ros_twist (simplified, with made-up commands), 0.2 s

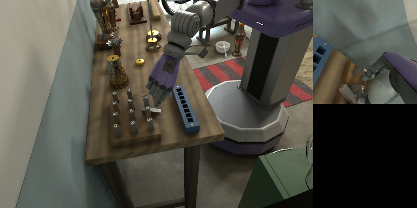R 767 311 102, 33 -25 -91, 62 78 0, 9, tips 15 28 122, 15 68 122, 6 36 86, -8 31 78, -18 32 70. Base. Camera 970 783 564, -27 -67 -69, -89 45 -9

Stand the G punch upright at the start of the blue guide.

twist: {linear: {x: 0.030, y: -0.032, z: -0.071}, angular: {x: -0.02, y: 0.01, z: -0.20}}
gripper: {position: 0.010}
thumb: {thumb_x: 0.000, thumb_y: 0.000, thumb_z: 0.000}
index: {index_x: 0.000, index_y: 0.000, index_z: 0.000}
middle: {middle_x: 0.000, middle_y: 0.000, middle_z: 0.000}
ring: {ring_x: 0.000, ring_y: 0.000, ring_z: 0.000}
little: {little_x: 0.000, little_y: 0.000, little_z: 0.000}
cmd_vel: {linear: {x: 0.000, y: 0.000}, angular: {z: 0.00}}
